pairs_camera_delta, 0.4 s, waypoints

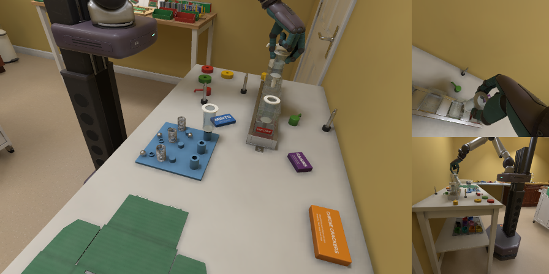R 217 -231 636, -7 77 63, 87 35 -33, 28, tips 16 23 124, 24 65 126, 6 67 125, -10 42 60, -22 40 55. Base. Camera 1289, 7 -77 -63

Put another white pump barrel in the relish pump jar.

position x=-1 y=+15 z=+13 rotation rx=+0.1 ry=+0.1 rz=-0.2 grip=-15 thumb thumb_x=+1 thumb_y=+4 thumb_z=+0 index index_x=-1 index_y=-3 index_z=-1 middle middle_x=+0 middle_y=-3 middle_z=-1 ring ring_x=+0 ring_y=+0 ring_z=+0 little little_x=+0 little_y=+0 little_z=+0 | base forward=+0 left=+0 turn_left=+0.0
